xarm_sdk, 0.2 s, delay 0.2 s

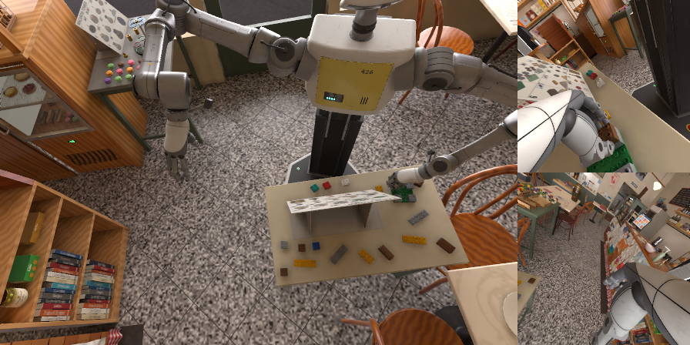R 503 -439 556, 0 0 -100, 100 0 0, 104, tips 9 -10 133, 25 112 135, 6 113 135, -11 113 131. L 178 318 47, 0 0 -100, -25 97 0, 25, tips 15 -29 134, 25 -70 135, 7 -71 135, -11 -47 60. Base. Camera 834 -46 1268, -42 -21 -88, -26 96 -11
right.set_servo_cartesian([502.6, -439.2, 556.5, 179.9, -0.1, 90.1])
right.set_gripper_position(850)
right.move_thumb(8.8, -10.0, 133.1)
right.move_index(24.9, 112.3, 134.9)
right.move_middle(6.5, 112.7, 135.3)
right.move_ring(-11.4, 113.1, 131.3)
left.set_servo_cartesian([177.6, 318.0, 46.6, 179.9, 0.0, -165.2])
left.set_gripper_position(208)
left.move_thumb(15.1, -29.1, 133.7)
left.move_index(25.4, -70.3, 135.2)
left.move_middle(7.1, -71.0, 135.0)
left.move_ring(-10.8, -47.1, 59.9)
base.move(0.0, 0.0, 0.0)

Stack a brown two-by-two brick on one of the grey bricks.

right.set_servo_cartesian([502.7, -439.0, 556.4, 179.9, -0.1, 90.1])
left.set_servo_cartesian([178.6, 318.6, 39.6, 179.8, 0.1, -165.2])
left.set_gripper_position(87)
left.move_thumb(18.1, -61.3, 121.9)
left.move_index(23.6, -53.1, 130.0)
left.move_middle(5.7, -56.9, 128.9)
left.move_ring(-10.8, -47.2, 59.9)
base.move(0.1, 0.0, 0.0)
